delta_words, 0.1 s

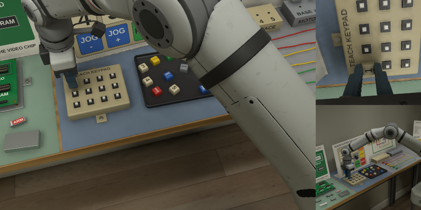R -215 639 526, 0 100 0, 25 0 -97, 19. Camera 685, -1 82 57, 100 2 0

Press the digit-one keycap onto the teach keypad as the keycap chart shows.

R down 1 tipaway 0 open 14
